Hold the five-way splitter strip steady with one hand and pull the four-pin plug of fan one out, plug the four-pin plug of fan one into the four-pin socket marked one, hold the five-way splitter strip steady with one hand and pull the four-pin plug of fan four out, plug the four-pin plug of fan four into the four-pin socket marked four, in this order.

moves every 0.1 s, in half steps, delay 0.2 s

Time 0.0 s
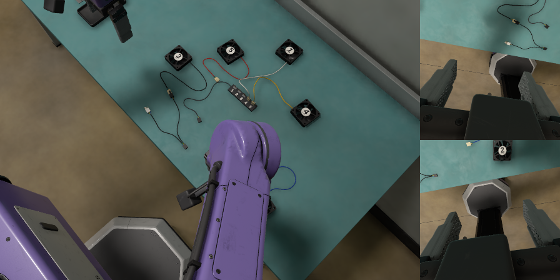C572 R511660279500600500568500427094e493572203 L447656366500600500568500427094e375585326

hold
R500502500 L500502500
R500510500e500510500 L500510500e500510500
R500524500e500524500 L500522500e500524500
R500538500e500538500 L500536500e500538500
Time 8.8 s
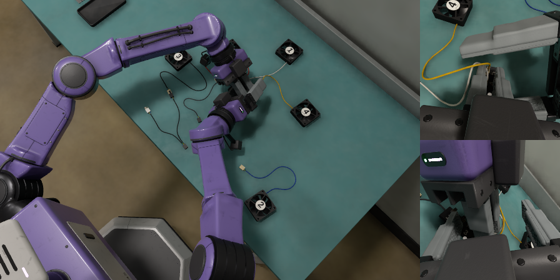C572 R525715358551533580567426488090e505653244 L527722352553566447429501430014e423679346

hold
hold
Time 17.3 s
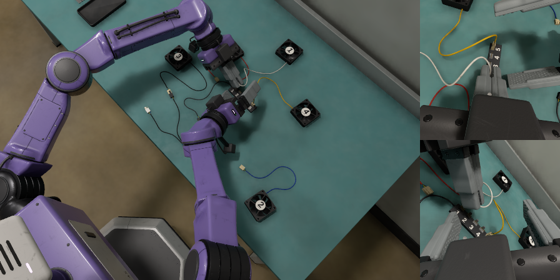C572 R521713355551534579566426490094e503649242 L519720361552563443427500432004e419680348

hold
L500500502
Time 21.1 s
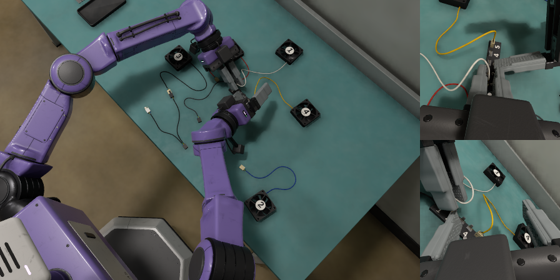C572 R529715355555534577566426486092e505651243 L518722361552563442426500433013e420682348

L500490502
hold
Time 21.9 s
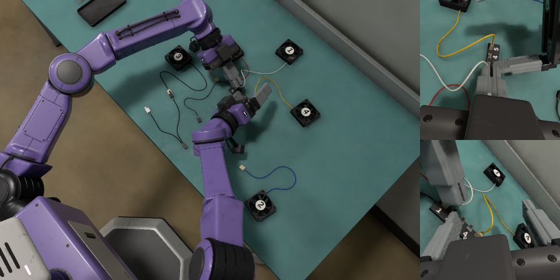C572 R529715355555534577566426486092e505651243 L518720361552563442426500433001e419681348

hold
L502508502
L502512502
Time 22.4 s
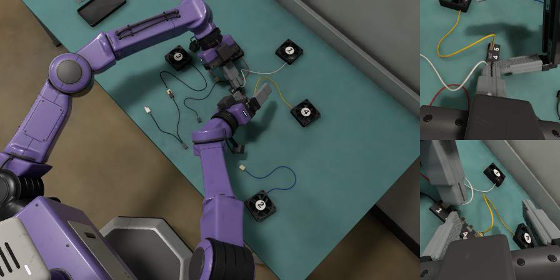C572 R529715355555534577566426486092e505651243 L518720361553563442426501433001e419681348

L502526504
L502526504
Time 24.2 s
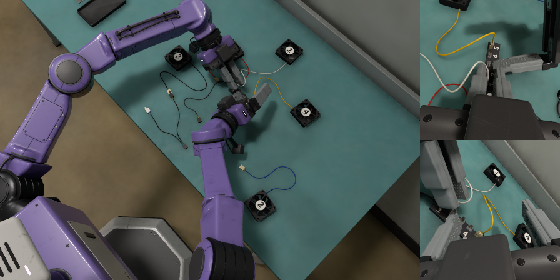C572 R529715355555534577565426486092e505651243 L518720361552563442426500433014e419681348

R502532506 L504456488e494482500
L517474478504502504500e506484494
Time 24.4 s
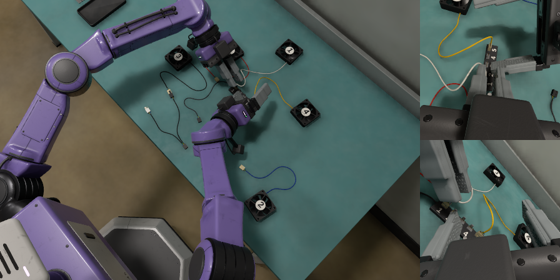C572 R529715355555533577565426485091e505651243 L517715362552563442426500433014e418679348

L531496471508502510500e518488486
L541518467512502512500
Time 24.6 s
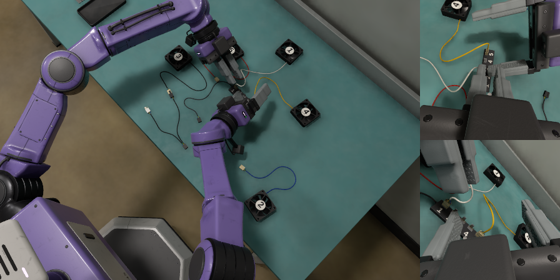C572 R528715355555533577565426485090e505652243 L517710360553563443426500433014e417677348

L545536469512500512500
L543544473508500508500
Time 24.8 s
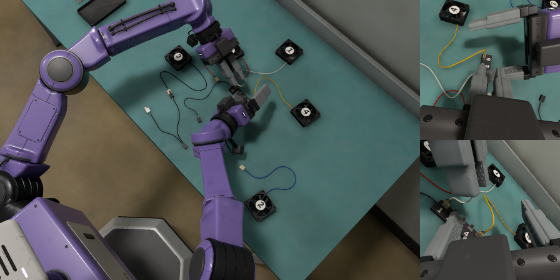C572 R528715355555532577565426485089e505652243 L518709358551565444425501433014e419676347

L540542479
L536536483
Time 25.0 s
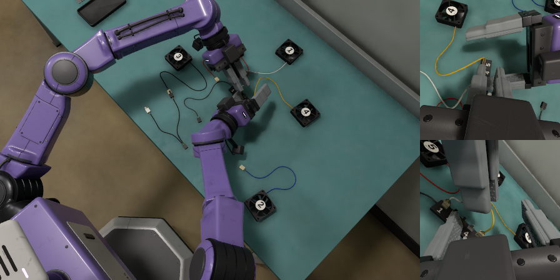C572 R528715355555532577566426485090e505652243 L522711354548569446425501434014e422675345

L530532487
L524530489
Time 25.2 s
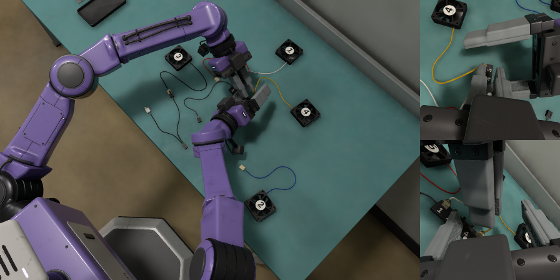C572 R528715355555532577566426485090e505652243 L525714352547571447425501434014e425676344

L518530494
L514528494
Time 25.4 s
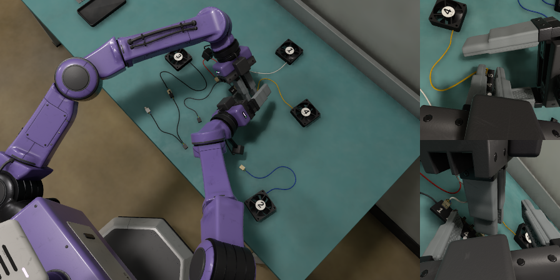C572 R528715355555532577566426485090e505652243 L528717350547571447425501434014e427677343

L512526496
hold
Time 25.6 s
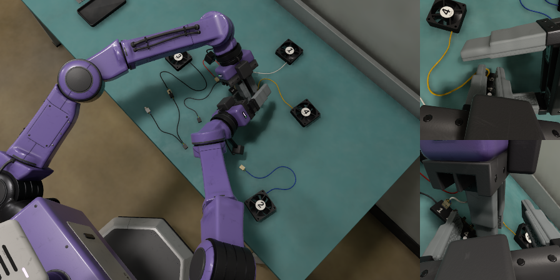C572 R528715355555532577566426485090e505652243 L529719349547571448425501433014e428678343

hold
hold
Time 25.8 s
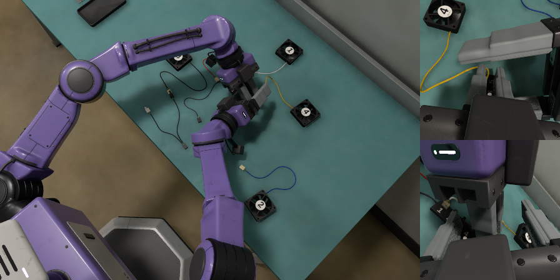C572 R528715355555532577566426485090e505652243 L530721348547571448425501433014e428678343

L504506504
hold
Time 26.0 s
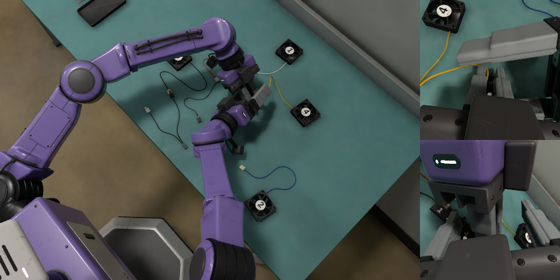C572 R528715355555532577566426485090e505652243 L530721347547571448425501433014e428679343

hold
hold
L504506506
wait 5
L506508508
L506510510
L506512510
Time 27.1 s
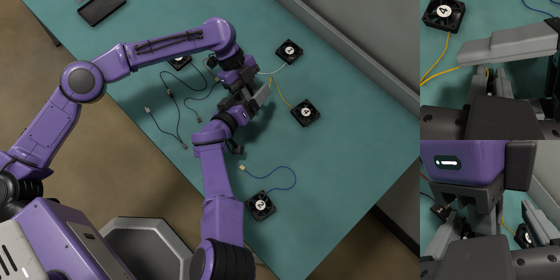C572 R528715355555532577566426485090e505652243 L530721347547571448425501433014e428679343

L506510508
hold
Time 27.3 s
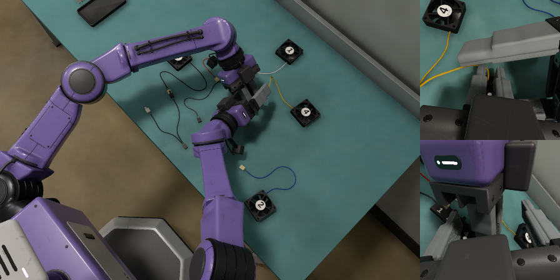C572 R528715355555532577566426485090e505652243 L531722348547571448425501433014e429679342

hold
hold
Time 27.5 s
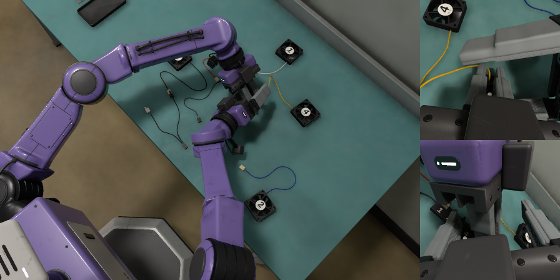C572 R528715355555532577566426485090e505652243 L531722348547571448425501434014e429680342

L504504506
L504502504500500502486
hold
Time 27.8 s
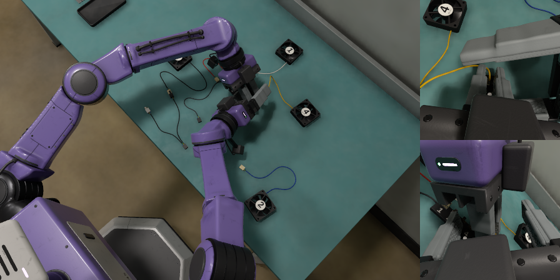C572 R528715355555532577566426485090e505652243 L531722348547571448425501433014e429680342

hold
L504506504498500500500
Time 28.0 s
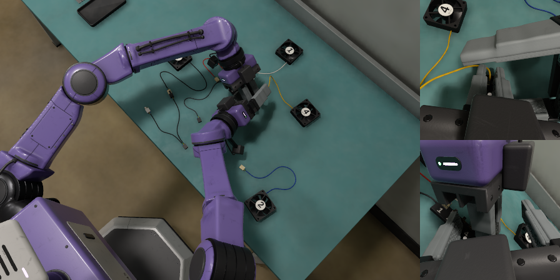C572 R528715355555532577566426485089e505652243 L531722348547571448425501434005e430680342

L504504504
L504500504
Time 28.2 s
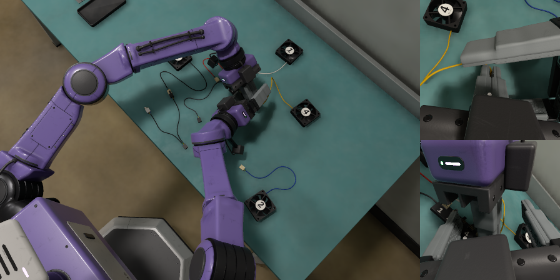C572 R528715355555533577566426485090e505652243 L531722348547571448425500433004e430679342

L502496504
L502490504
L502484504
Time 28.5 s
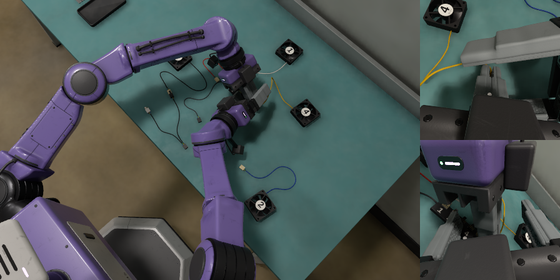C572 R528715355554533577566426485090e505652243 L531722348547571448425500433004e430679342

L500484508
L496490514
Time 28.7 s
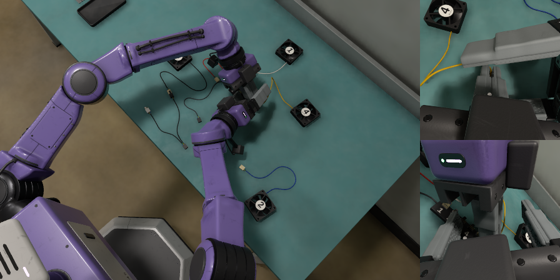C572 R528715355554533577566426485090e505652243 L531721348547571448425500433004e429679342

L491500522
L487504526
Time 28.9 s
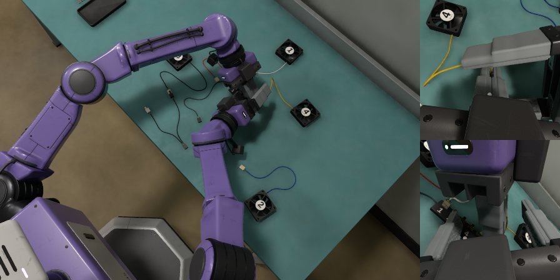C572 R528715355554532577566426485090e505652243 L531718348547571448425501433004e429678342

L489510522
L494514514
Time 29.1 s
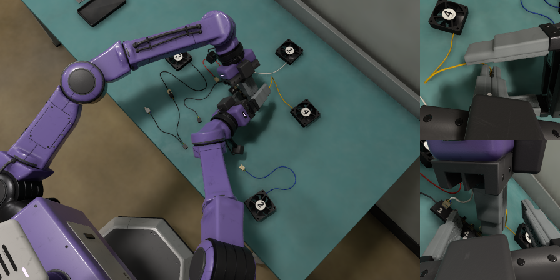C572 R528715355554533577566426485090e505652243 L529718350547571448425500433004e429678342

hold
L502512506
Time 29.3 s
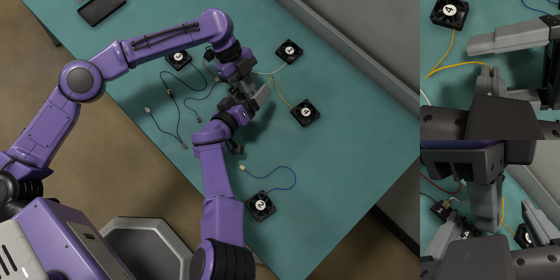C572 R528715355555532577566426485090e505652243 L528718351547571447425500433004e428678343

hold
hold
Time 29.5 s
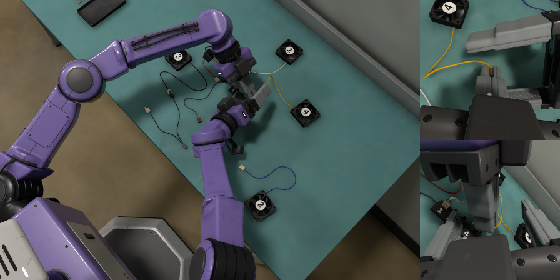C572 R528715355554533577566426485090e505652243 L528719351547571447425500433004e428678343

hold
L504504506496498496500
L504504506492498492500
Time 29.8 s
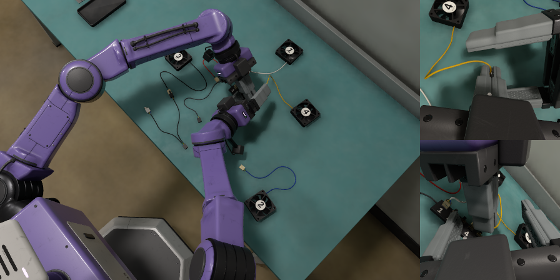C572 R528715355554533577566426485090e505652243 L528719351547571448425500433004e428678343

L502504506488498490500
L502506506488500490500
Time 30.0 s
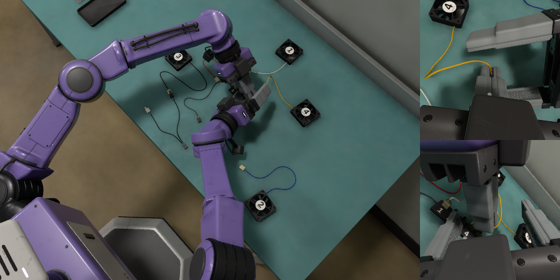C572 R528715355554532577566426485090e505652243 L528719351548570447426500433004e427678343

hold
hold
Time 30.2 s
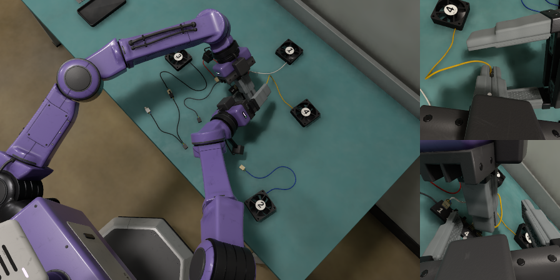C572 R528715355554533577566426485090e505652243 L528719351551566445426501433004e425680345

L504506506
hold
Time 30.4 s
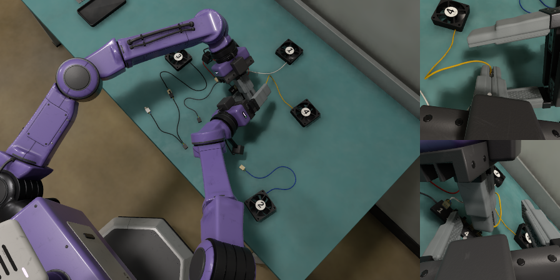C572 R528715355554533577566426485090e505652243 L528719351552564444426501433004e425680345

hold
hold
L504508504
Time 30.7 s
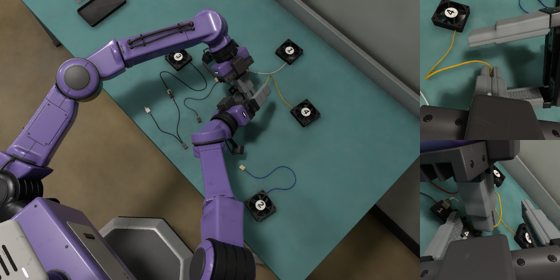C572 R528715355554532577566426485090e505652243 L528719351552564444426501433004e425680345

hold
L504510504
L504510506
L504510506
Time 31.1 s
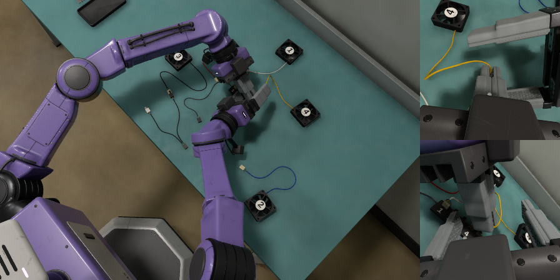C572 R528715355554532577566426485090e505652243 L528719351552564443426501433004e425680345

L504510506
L504510506
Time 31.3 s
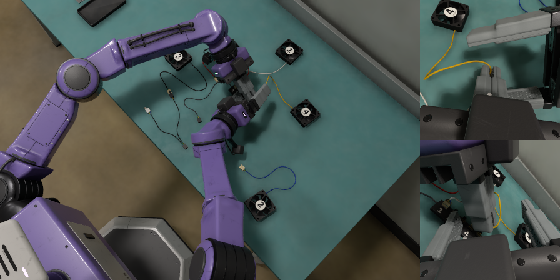C572 R528715355554532577566426485090e505652243 L528719351552564444426501433004e425681345

L504512506
L502514506
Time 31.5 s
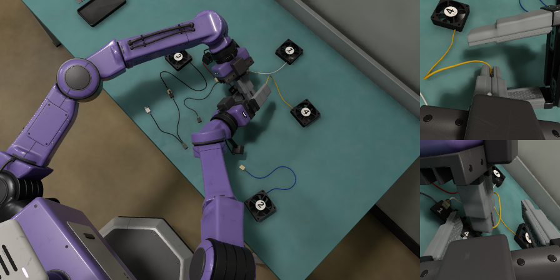C572 R528715355554532577566426485090e505652243 L528720351552564443426501433004e425681345

L504518508
L504522508
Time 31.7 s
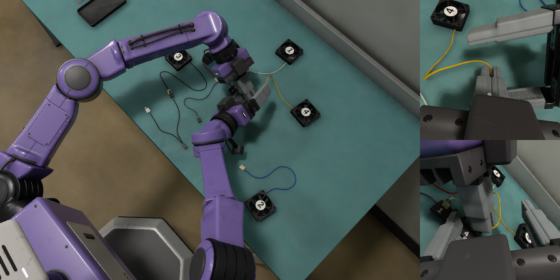C572 R528715355555532577566426485090e505652243 L528720351552564443426501433004e425681345

L504526508
L504528508
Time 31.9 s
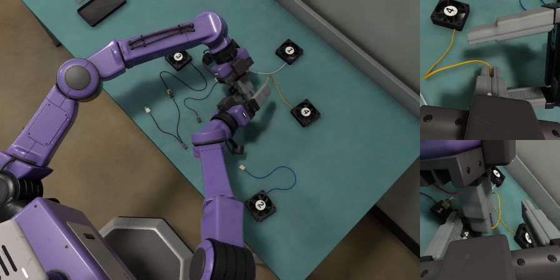C572 R528715355555532577566426485090e505652243 L528720351552564443426501433004e425681345

L504528508
L504526506
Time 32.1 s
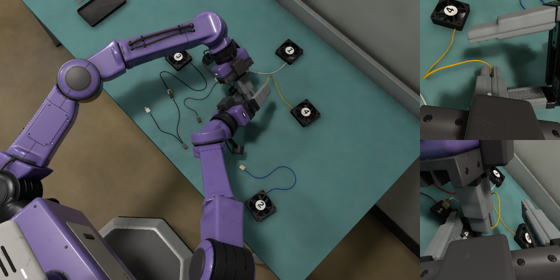C572 R528715355555532577565426485090e505652243 L528721351552563443426501433004e425682345

hold
L506520506
